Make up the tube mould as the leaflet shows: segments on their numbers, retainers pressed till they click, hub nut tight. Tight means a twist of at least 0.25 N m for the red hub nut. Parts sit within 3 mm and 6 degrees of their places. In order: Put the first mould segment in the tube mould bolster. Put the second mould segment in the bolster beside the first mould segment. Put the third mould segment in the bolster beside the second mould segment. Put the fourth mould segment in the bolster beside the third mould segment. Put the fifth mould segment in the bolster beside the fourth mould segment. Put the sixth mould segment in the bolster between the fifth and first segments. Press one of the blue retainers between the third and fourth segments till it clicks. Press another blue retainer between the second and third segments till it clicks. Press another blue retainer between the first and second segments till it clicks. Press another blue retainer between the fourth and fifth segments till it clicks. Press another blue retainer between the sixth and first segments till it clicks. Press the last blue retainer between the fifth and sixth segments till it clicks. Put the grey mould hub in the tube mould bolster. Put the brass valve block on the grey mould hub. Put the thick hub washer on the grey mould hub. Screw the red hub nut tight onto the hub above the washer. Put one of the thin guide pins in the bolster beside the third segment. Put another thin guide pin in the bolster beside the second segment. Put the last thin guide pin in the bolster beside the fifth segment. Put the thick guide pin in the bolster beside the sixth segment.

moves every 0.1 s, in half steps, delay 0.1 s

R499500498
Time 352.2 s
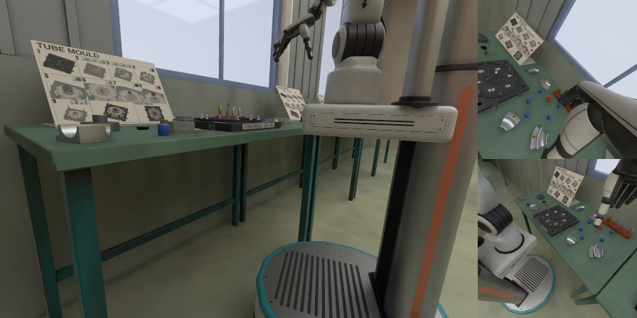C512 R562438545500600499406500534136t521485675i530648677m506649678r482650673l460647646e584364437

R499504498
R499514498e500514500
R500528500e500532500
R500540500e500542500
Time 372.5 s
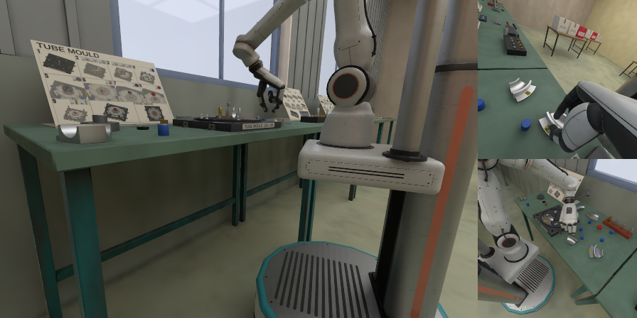C512 R533501524498597523599499512000t523553672i524585674m509562600r486557590l470556581e573395440

R452480501501424502500t499491504i498507504
R456482496503424501500t500502501
R461482495502426503500t500506500i500495500
R464486493502426503500t500506500i500494500
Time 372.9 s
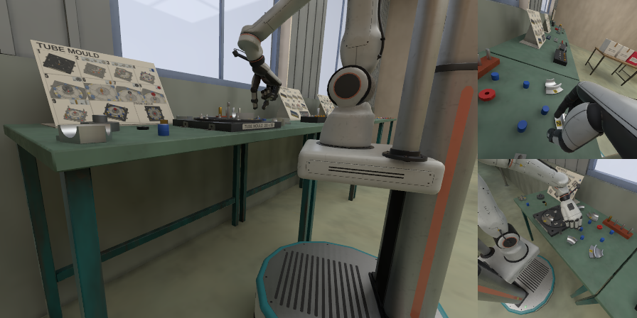C512 R521497524486597518577499564013t521543677i522594678m509562606r486557594l470555585e584394431

R466486489501426502500i501494500
R470488484501428502500t500504500i501494500
R473488482501430504500t500503500i501494500
R479490483501438504500t500504500i500494500
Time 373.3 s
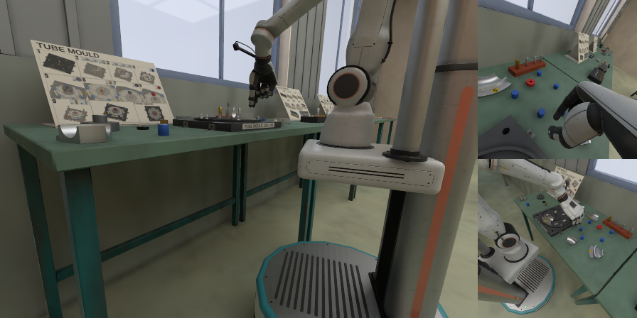C512 R513495521479598507531500595004t522549677i522587678m509562606r486557594l470555585e595395421

R484492487502448503500t500504500i500494500
R487494487501456502500t499504500i500494500
R489494488501460502500t500504500i501494500
R492496488499466503500t500504500i501494500
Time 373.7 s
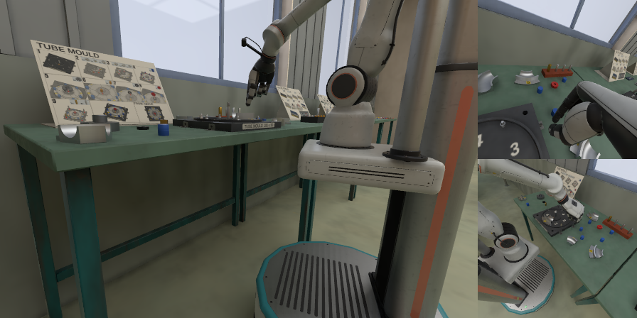C512 R509493517477597497490501599000t522554677i523579679m509562606r486557594l470555585e598397415

R493496490499470503500t500504500
R493496490499470503500t501513496i502485495m500500497r500500498l500500498
R494496487499470503500t502525490i504474489m500499495r500500496l501500496
R494498487499470503500t502516494i503483494r500500496l502501496
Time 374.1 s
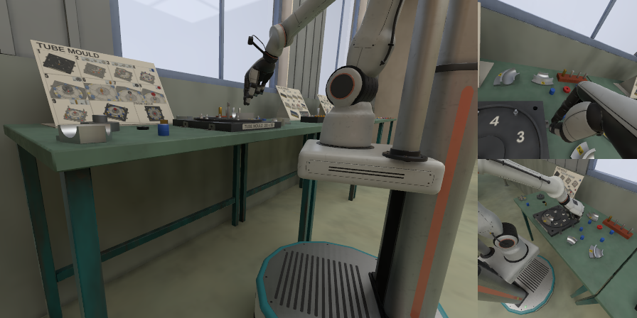C512 R507493514478597492465500594000t521558677i523574679m509562605r486557593l470555584e597397413

R493498486498468501500t501511496i501488496m500500495r500500496l502501496
R494498485498466501500t498503498i496497498m500500495r500500496l501501496
R494498480498462501500t499501499i499498499m500500496r500500496
R493498476498458501500m500500496r499501496l500501497
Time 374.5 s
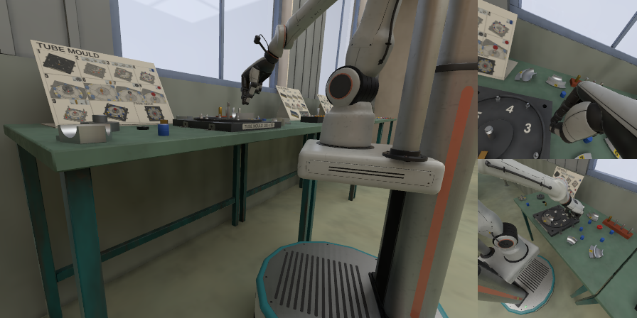C512 R505493511481597486443501582000t522557676i525573679m509562598r486557588l471556579e595397414

R492498474498454501500t500503499m500501498r499502498l499501499
R493500468498448501500m500501500
R496500462497440502500r500501501l500500501
R497502453497434502500
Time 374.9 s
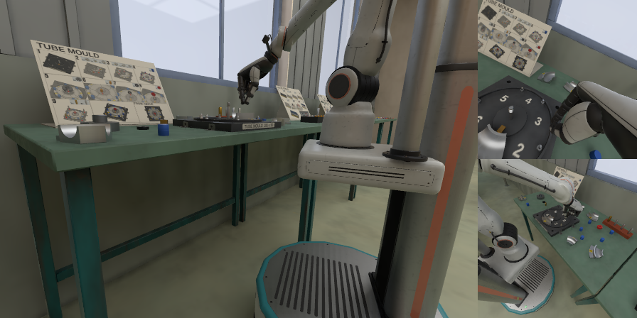C512 R504492504487597481418501557000t521557676i524575679m509562595r486558584l469558577e591396417

R498502448497430502500m500500501
R500506444496428501500
R502510443494430499500
R505518451494442499500
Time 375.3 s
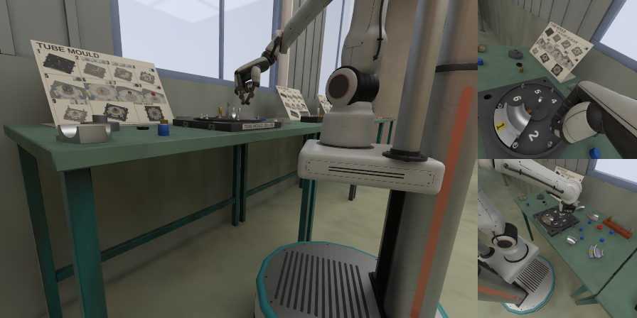C512 R505493493498597477400500509000t521557676i524575679m509563596r486559585l469558577e586394425

R505522461497456499500
R503516479497476499500
hold
R502500499
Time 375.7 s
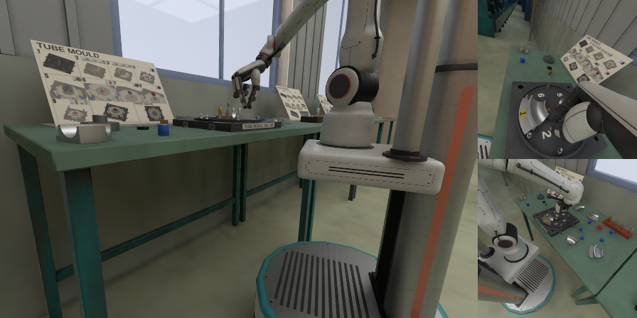C512 R506497485506597478403500476000t521557676i524575679m509563596r486559585l469558577e583394432

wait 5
Rt500502499
hold
hold
R517480515503506501500t500499500i500501500m500500501r500500501l501499501
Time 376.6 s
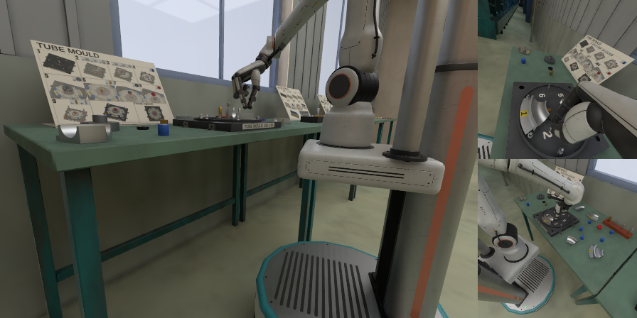C512 R506497485506597476403500476000t521557676i524574679m509563596r486559585l469558577e583394432

R540466533506516501500t500484501i499517502m500499504r500500503l501499503
R566476557511528502500t500466501i498536502m500499507l501498506
R586498577516538501500t500461500i498539500m500500508r500500503l500499506
R595510585516542499500m500500503r500500503l500499503
